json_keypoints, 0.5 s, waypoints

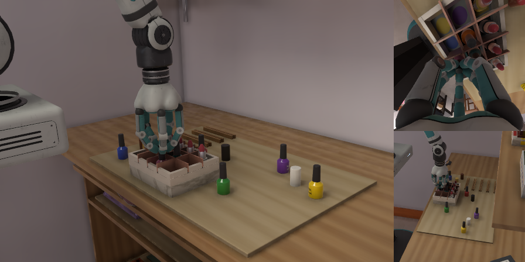R 410 17 967, 0 0 -100, 21 -98 0, 13, tips 0 -15 146, 14 -5 146, 8 11 147, -8 12 147, -14 -4 146. Base. Camera -30 -738 1270, 56 78 -30, 80 -59 -5
{"arm": {"points": [410.8, 16.9, 1086.6, 407.0, 33.1, 966.6, 414.0, 0.5, 966.6], "thumb": [0.0, -15.2, 145.9], "index": [14.0, -4.7, 146.1], "middle": [8.4, 11.5, 146.6], "ring": [-8.4, 11.8, 146.6], "little": [-14.3, -4.5, 145.8]}, "base": [0.0, 0.0, 0.000]}

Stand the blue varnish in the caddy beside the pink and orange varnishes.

{"arm": {"points": [411.7, 17.9, 1102.6, 407.4, 38.5, 982.7, 416.0, -1.7, 982.5], "thumb": [0.0, -18.4, 145.7], "index": [17.2, -5.7, 145.8], "middle": [11.5, 15.3, 145.9], "ring": [-11.5, 15.6, 145.9], "little": [-17.5, -5.5, 145.5]}, "base": [-0.2, -0.2, 0.000]}
